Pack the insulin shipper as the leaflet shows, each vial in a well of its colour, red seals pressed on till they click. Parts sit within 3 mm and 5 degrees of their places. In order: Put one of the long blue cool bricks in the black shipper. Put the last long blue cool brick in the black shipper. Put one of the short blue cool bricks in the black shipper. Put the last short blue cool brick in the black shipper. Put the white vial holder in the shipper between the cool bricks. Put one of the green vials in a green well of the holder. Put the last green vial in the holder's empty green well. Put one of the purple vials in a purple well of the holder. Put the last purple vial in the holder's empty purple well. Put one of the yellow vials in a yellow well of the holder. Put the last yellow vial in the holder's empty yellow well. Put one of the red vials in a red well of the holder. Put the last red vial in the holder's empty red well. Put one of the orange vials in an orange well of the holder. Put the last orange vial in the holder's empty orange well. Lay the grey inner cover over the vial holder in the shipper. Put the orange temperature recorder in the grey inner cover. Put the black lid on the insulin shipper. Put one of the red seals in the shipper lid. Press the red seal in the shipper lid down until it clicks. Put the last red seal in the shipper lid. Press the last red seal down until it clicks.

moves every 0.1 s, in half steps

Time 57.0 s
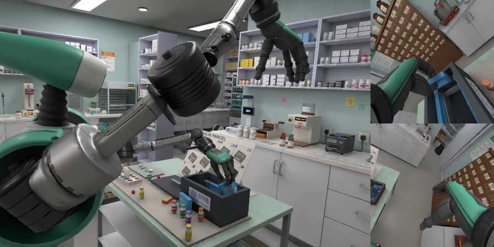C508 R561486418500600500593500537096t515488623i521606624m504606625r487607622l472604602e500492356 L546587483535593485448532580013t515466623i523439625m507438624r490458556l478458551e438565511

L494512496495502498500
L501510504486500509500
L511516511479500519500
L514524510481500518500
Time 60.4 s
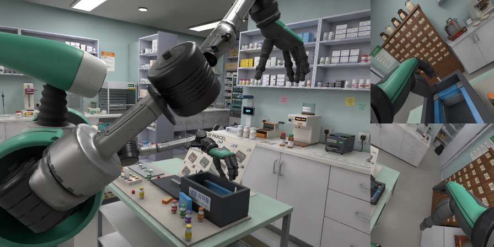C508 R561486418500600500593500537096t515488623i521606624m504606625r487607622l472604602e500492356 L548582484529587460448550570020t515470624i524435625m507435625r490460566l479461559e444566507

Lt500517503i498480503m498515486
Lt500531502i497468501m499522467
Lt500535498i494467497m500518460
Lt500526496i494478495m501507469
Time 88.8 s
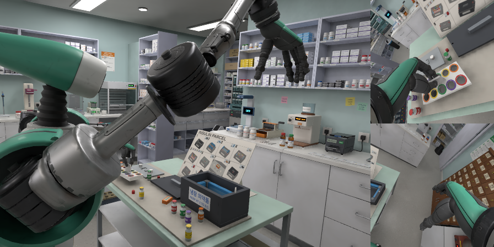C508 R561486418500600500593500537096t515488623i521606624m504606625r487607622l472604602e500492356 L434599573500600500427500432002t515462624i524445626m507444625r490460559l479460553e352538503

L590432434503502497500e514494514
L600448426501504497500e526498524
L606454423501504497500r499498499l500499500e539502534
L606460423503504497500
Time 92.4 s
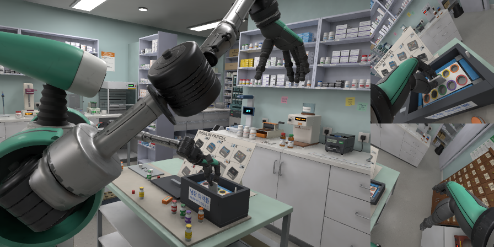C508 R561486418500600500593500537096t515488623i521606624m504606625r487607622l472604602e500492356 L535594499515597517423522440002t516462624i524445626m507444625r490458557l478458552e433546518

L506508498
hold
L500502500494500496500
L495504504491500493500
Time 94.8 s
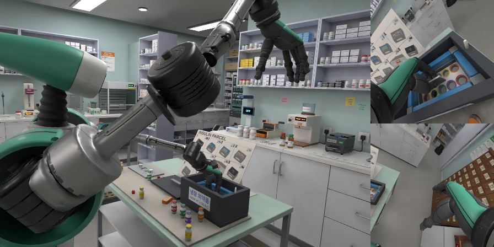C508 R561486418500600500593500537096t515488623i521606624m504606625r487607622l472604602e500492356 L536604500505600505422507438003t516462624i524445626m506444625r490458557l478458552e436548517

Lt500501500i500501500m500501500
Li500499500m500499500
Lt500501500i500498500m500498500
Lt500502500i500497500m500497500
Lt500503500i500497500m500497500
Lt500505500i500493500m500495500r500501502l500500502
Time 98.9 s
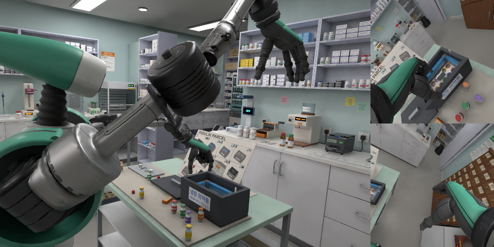C508 R561486418500600500593500537096t515488623i521606624m504606625r487607622l472604602e500492356 L519578490504600502403505477044t515496625i515417626m506456575r490460566l479461559e417540524

L428546457499554503500t500493499i500512500e424502509
L439568463499546503500t500489500i500512500
L453582471498536501500t500489500i500506500
L470582484498522501500t500489500i500504500
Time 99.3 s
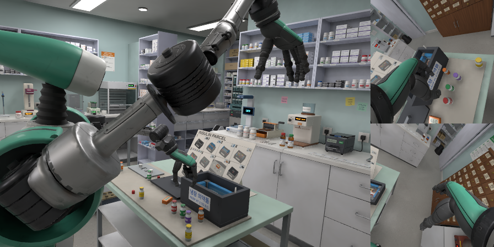C508 R561486418500600500593500537096t515488623i521606624m504606625r487607622l472604602e500492355 L506591482504600500401504511028t515486624i515430626m507456574r490460566l479461559e404542525

L489560493t500490500
L497532499499502503500t500501500i500503499
Lt501497499i501507498m500500498r500499499l500500499
L500500500500500500500t500497500i499500500m499500500r500500501l500501500
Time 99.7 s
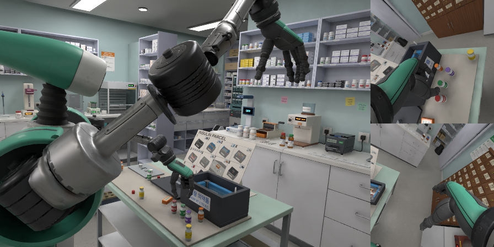C508 R561486418500600500593500537096t515488623i521606624m504606625r487607622l472604602e500492355 L504599481503600499401503515021t515481624i516434625m507456574r490460566l479461559e403544525

Lt500495500i499498501r500500501
Lt500496500m500500501l500500501
L500504500t500497499i500503499r500500499
L500526500t500499500i500500499r499500500
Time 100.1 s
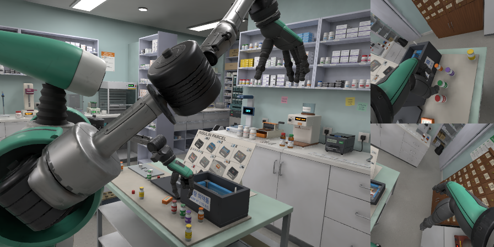C508 R561486418500600500593500537096t515488623i521606624m504606625r487607622l472604602e500492355 L504600481503600499401503515015t515475624i515433626m506456574r490460566l479461560e403544524

L500548500i500499500
L500548500
L500534500
L498518501r501500500
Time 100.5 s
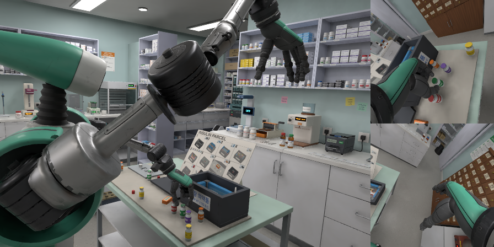C508 R561486418500600500593500537096t515488623i521606624m504606625r487607622l472604602e500492355 L504609481503600499401503515016t515475624i515432625m506456574r489460566l479461560e404547524

L498504501
hold
hold
Lt500498500i500503500
L500498500t500495500i500505500
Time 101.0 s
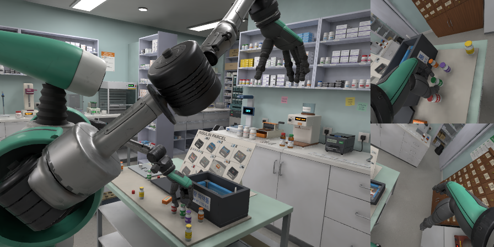C508 R561486418500600500593500537096t515488623i521606624m504606625r487607622l472604602e500492355 L504610481503600499401503515014t515474624i515433626m506456574r490460566l479461560e404547524

L500496500i500505500
Lt500496500i501506500
L500496500t500496500i501506500
Lt500496500i501506500
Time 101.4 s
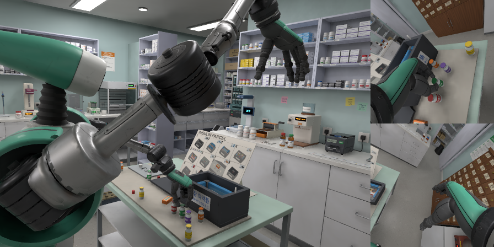C508 R561486418500600500593500537096t515488623i521606624m504606625r487607622l472604602e500492355 L504609481503600499401503515007t515470625i516439626m506456574r490460566l479461560e404547524

L500496500t500499499i500502499
L500494500t500495498i500506497m500500499r500500499l500500499
L499486498t501490497i501510496m500500497r500500497l501500497
L499472498t501488497i502511497
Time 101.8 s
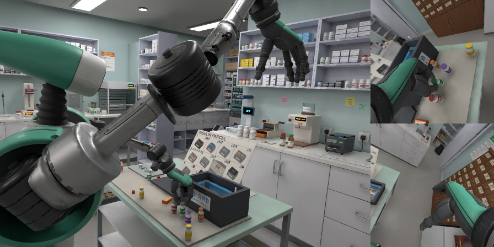C508 R561486418500600500593500537096t515488623i521606624m504606625r487607622l472604602e500492355 L504607481503600499401503515006t515470624i516441625m506456573r491460564l479461558e404546524

L500438500i501509497m500500497r500500497
L500404500m500500497r500500497l500500497
L505384502500502500500i501510497m500500497
L514382508499508498500m500500497r500500497
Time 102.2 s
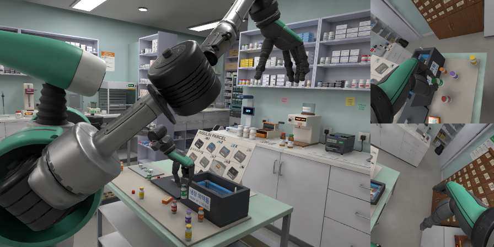C508 R561486418500600500593500537096t515488623i521606624m504606625r487607622l472604602e500492355 L505586482504600499401504516006t515469624i516440625m507456569r491460561l479461555e403542525

L537396524496522495500m500500497r500500497l500499498e520476501
L563418542495536491500e542482499
L585454555491548488500m500500497r499499497l500499498
L594494561489552487500
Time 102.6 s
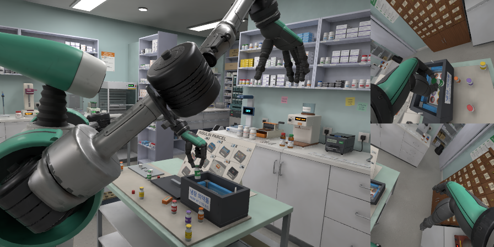C508 R561486418500600500593500537096t515488623i521606624m504606625r487607622l472604602e500492356 L520572491509599492411512544006t515469624i516441625m507456566r490460558l479460553e411539524

L582540552489544489500m500500497l500499498
L560574539493532492500
L532578522498518494500m500499498r500498499l500499499
L510562509500508496500
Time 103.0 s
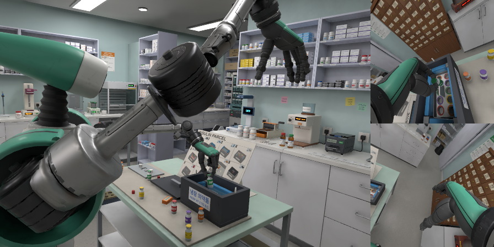C508 R561486418500600500593500537096t515488623i521606624m504606625r487607622l472604602e500492356 L531586498511598485422518560006t515469624i516441625m507455563r490458556l478458551e425546521

L499534503
hold
hold
L500500500
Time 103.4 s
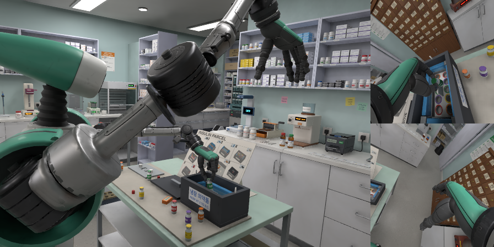C508 R561486418500600500593500537096t515488623i521606624m504606625r487607622l472604602e500492356 L531588498512598485423519561006t515469624i516441625m507455563r490458556l478458551e425548521

hold
hold
L498514501
L499530503498500501500
L499536503
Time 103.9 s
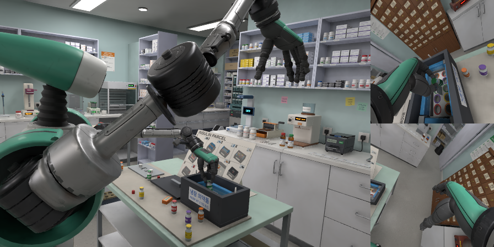C508 R561486418500600500593500537096t515488623i521606624m504606625r487607622l472604602e500492356 L531592498512598485423519561006t515469624i516441625m507455563r490458556l478458551e425550521

L501536502499500503500e501506497
L501534502e501504497
L498532501
L496524501
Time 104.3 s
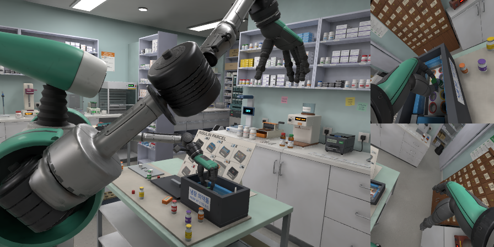C508 R561486418500600500593500537096t515488623i521606624m504606625r487607622l472604602e500492356 L531599499511598484422518560006t515469624i516441625m507455563r490458556l478458551e425551520

L497510503
L498502505
L497502503
L501504497507500506500
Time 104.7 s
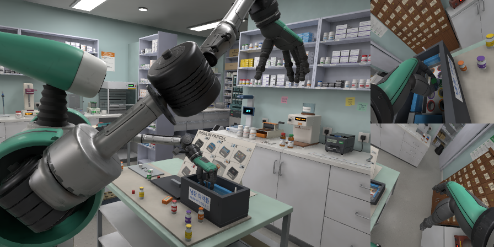C508 R561486418500600500593500537096t515488623i521606624m504606625r487607622l472604602e500492356 L530601500511598484422518560006t515469624i516441625m507455563r490458556l478458551e425552520

L507506489515500511500
L511510483523500517500
L513516482527500520500
L508510488518500513500
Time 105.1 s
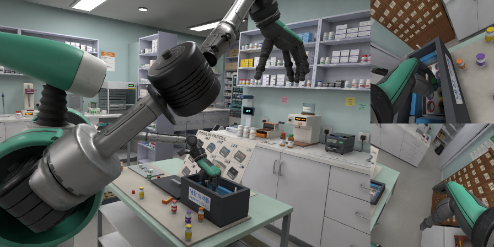C508 R561486418500600500593500537096t515488623i521606624m504606625r487607622l472604602e500492356 L532604497499600499422500562006t515469624i516441625m507455563r490458556l478458551e432549519

L503502497
L500498500502500499500
hold
hold
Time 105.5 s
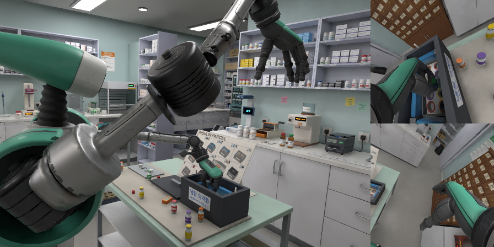C508 R561486418500600500593500537096t515488623i521606624m504606625r487607622l472604602e500492356 L532604497497600502422497562006t515469624i516441625m507455563r490458556l478458551e433549518

L500500500t501492498i501507498
Lt500497499i500502499
Lt500501500i500499500
Li500499500
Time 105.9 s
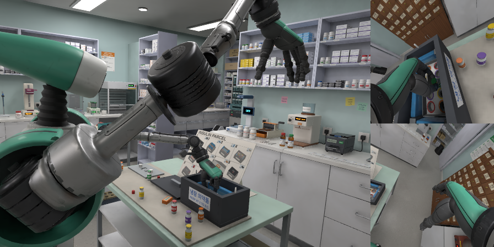C508 R561486418500600500593500537096t515488623i521606624m504606625r487607622l472604602e500492356 L532604497498600502422497562008t515470624i515439625m507455563r490458556l478458551e433549518

Lt500502500i500499500
Lt500502500i500498500
Lt500503500
Lt500501500i499497500m500500501r500500501l500500501
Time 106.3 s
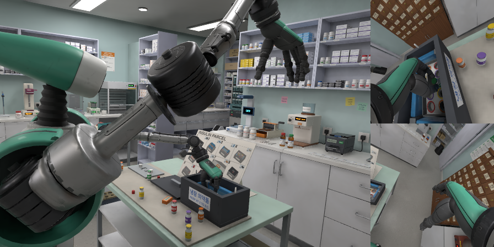C508 R561486418500600500593500537096t515488623i521606624m504606625r487607622l472604602e500492356 L532604497498600502422497562011t515472624i516437625m507455563r490458556l478458551e433549518

Lm500502504r500500503l501502503
Lt500499500m500503506r500501503l501503504
Li500499500m500501505r500502507l501502505
Lr500501505l500501504
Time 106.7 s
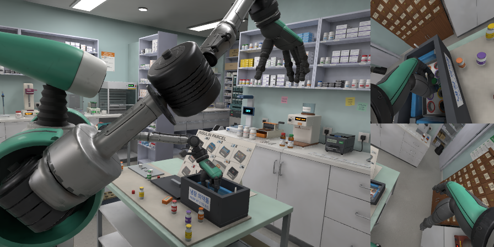C508 R561486418500600500593500537096t515488623i521606624m504606625r487607622l472604602e500492356 L532604497498600502422497562011t515472624i515435626m507457568r490459560l479461555e433549518

Lm500500502l500500503
L500496500m499500502r500500502
L499478498r500500502l500500502
L498454501m500500502
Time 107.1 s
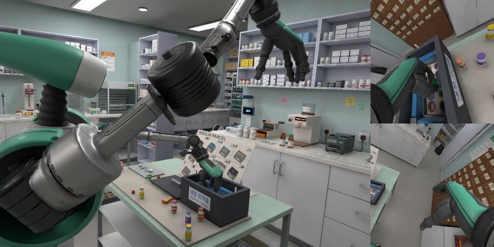C508 R561486418500600500593500537096t515488623i521606624m504606625r487607622l472604602e500492356 L532602497498600502422497562011t515472624i515434626m506457570r490459565l478461558e433549518

L487424511m500500502e488468509
L474406527502500499500m500500502r500500501e475462514
L448422554503500497500m500500502e444474521
L425452578504500494500m500500502e422484525
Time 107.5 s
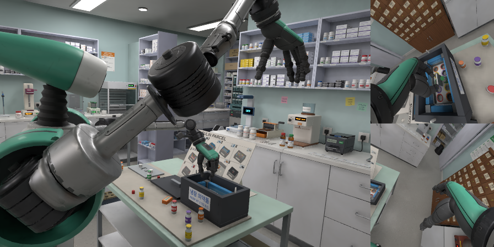C508 R561486417500600500593500537096t515488623i521606624m504606625r487607622l472604602e500492356 L526586503499600504422497562011t515472624i515434626m506457572r490459566l478461560e426542521

L413482593504500494500m500499502e408494522
L412504595504502494500e409496515
L412516595506502493500
L411518594506500493500
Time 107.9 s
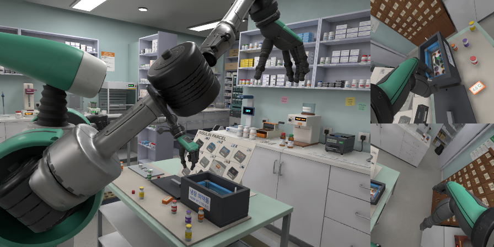C508 R561486418500600500593500537096t515488623i521606624m504606625r487607622l472604602e500492356 L508585524505600508422499562011t515472624i515434626m506457574r490459566l478461560e406541525

L413520593504500494500
L413520593504500494500
L411522594506500493500
L412522595506500493500
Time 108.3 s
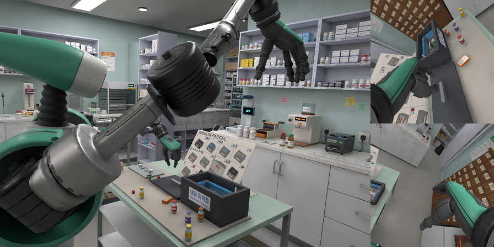C508 R561486418500600500593500537096t515488623i521606624m504606625r487607622l472604602e500492356 L488589544510599511422501562011t515472624i515434626m506456574r490459566l478461560e390540523

L414522595506500493500
L415522592506500493500
L415524590506502493500
L419526586504502494500
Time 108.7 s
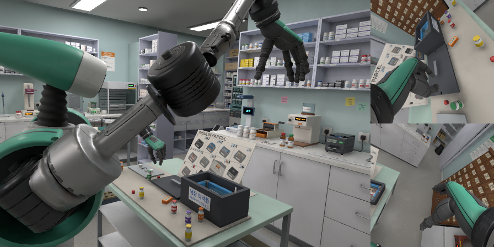C508 R561486418500600500593500537096t515488623i521606624m504606625r487607622l472604602e500492356 L472593562515598515422503562011t515472624i515434626m506456574r490459566l478461560e383539522

L436528569504500494500
L457526544
L478516521
hold
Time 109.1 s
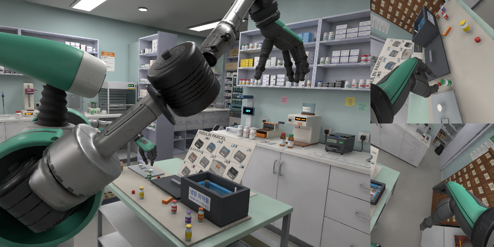C508 R561486418500600500593500537096t515488623i521606624m504606625r487607622l472604602e500492356 L459599576519597517422504563011t515472624i515434626m506456574r490459566l478461560e383540522

hold
L502498499
L500498500502500499500
hold
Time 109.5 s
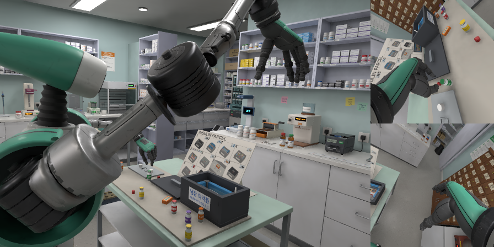C508 R561486418500600500593500537096t515488623i521606624m504606625r487607622l472604602e500492356 L460599576519597517422504563011t515472624i515434626m506456574r490459566l478461560e383540522

L500500500
L500504500t500503500i500497500
L500528500
L500550500t500502500i500498500
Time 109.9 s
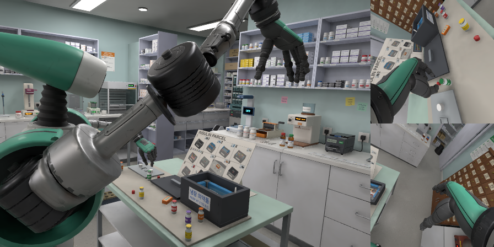C508 R561486418500600500593500537096t515488623i521606624m504606625r487607622l472604602e500492356 L459602576519597518422504563014t515474624i515432626m506456574r490459566l478461560e383540522

L500550500
L500536500
L499518498
hold
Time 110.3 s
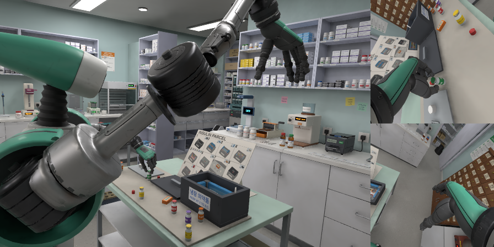C508 R561486418500600500593500537096t515488623i521606624m504606625r487607622l472604602e500492356 L460610576519597517422504563015t515475624i515432626m506456574r490459566l478461560e385542522

hold
hold
hold
L500498500t500495500i500506500
L500496500
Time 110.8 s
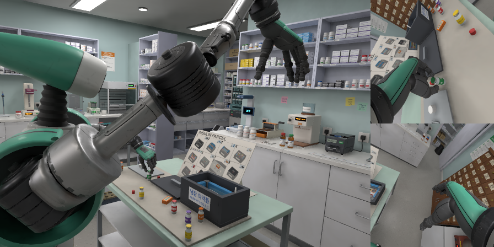C508 R561486418500600500593500537096t515488623i521606624m504606625r487607622l472604602e500492356 L459610576519597518422504563014t515474624i515433626m506456574r490459566l478461560e385542522

Li500506500
L500496500t500496500i500506500
Li500506500
L500496500t501500500i500503499
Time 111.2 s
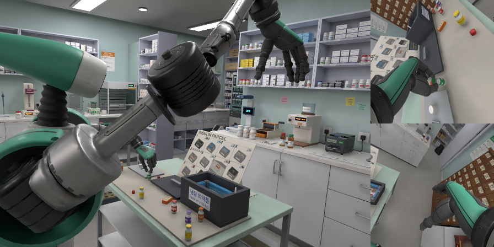C508 R561486418500600500593500537096t515488623i521606624m504606625r487607622l472604602e500492356 L459609576519597518422504563007t515470625i515439626m506456574r490459566l478461560e385541522

Lt501495499i501506498m500500499r500500499l501500499
L500494500t501490497i502509496m500500497r500500497l501500497
L499486498t501487496i502510496
L501472497m500500497r500500497
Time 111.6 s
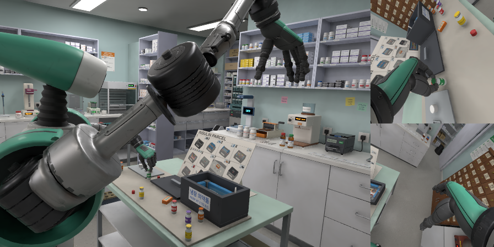C508 R561486418500600500593500537096t515488623i521606624m504606625r487607622l472604602e500492356 L460608576519597518422504563005t515469624i516441625m506456572r490459564l479461557e384541522

L509436490500502500500i501511497m500500497r500500497l501499497
L522404479498504501500m500500497
L545400460497506499500m500500497r500500497
L568414438497510497500i502512496m500500497r500500497l500500498
